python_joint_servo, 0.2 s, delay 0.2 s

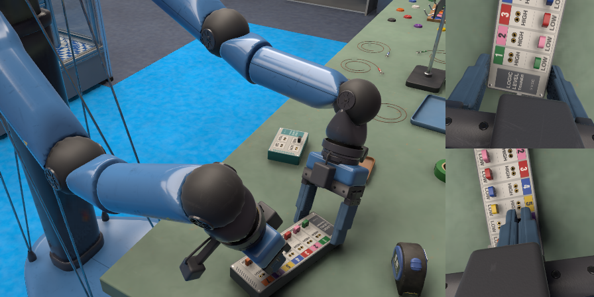R joints 7 44 71 31 -107 -68, 690 -183 49, 15 48 -87, 95 -31 0, 5. L joints -15 65 26 25 -85 -95, 716 -57 27, 0 -44 -90, -94 30 -14, 71. Torso joints 561. Camera 885 -617 592, -45 68 -58, 84 54 -1
right.servo_j([0.127, 0.769, 1.238, 0.540, -1.859, -1.189])
right.gripper.move(0.005)
left.servo_j([-0.268, 1.135, 0.460, 0.440, -1.482, -1.652])
left.gripper.move(0.071)
torso.move(0.561)

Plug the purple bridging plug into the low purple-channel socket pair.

right.servo_j([0.128, 0.766, 1.239, 0.536, -1.857, -1.192])
right.gripper.move(0.000)
left.servo_j([-0.266, 1.116, 0.498, 0.446, -1.497, -1.655])
left.gripper.move(0.084)
